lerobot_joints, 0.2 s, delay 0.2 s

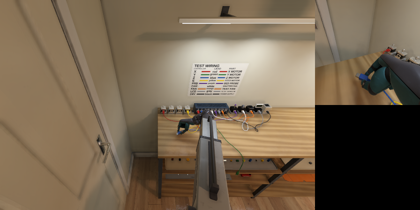R joints 35 77 164 47 -84 -58, 618 -210 907, -21 45 -87, 91 42 0, 0, tips 16 36 122, 16 62 122, 7 33 71, -8 29 65, -17 31 57. Torso joints 714. Base. Camera 35 145 1704, 74 -23 -64, -30 -95 0
{"j1.pos": 34.9, "j2.pos": 77.3, "j3.pos": 164.2, "j4.pos": 46.6, "j5.pos": -83.7, "j6.pos": -57.8, "grip.pos": 0, "thumb_x.pos": 15.7, "thumb_y.pos": 35.6, "thumb_z.pos": 122.0, "index_x.pos": 15.9, "index_y.pos": 62.3, "index_z.pos": 122.0, "middle_x.pos": 6.7, "middle_y.pos": 32.5, "middle_z.pos": 71.4, "ring_x.pos": -7.6, "ring_y.pos": 28.9, "ring_z.pos": 64.7, "little_x.pos": -17.1, "little_y.pos": 30.8, "little_z.pos": 57.1, "t1.pos": 713.6, "forward.pos": 0.0, "left.pos": 0.0, "turn_left.pos": 0.0}

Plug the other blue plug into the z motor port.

{"j1.pos": 35.1, "j2.pos": 77.0, "j3.pos": 141.0, "j4.pos": 48.0, "j5.pos": -71.6, "j6.pos": -46.9, "grip.pos": 0, "thumb_x.pos": 16.6, "thumb_y.pos": 44.1, "thumb_z.pos": 119.1, "index_x.pos": 16.9, "index_y.pos": 54.9, "index_z.pos": 120.2, "middle_x.pos": 6.7, "middle_y.pos": 32.5, "middle_z.pos": 71.6, "ring_x.pos": -7.8, "ring_y.pos": 29.1, "ring_z.pos": 63.5, "little_x.pos": -16.1, "little_y.pos": 31.0, "little_z.pos": 57.6, "t1.pos": 713.6, "forward.pos": 0.0, "left.pos": 0.0, "turn_left.pos": 0.0}
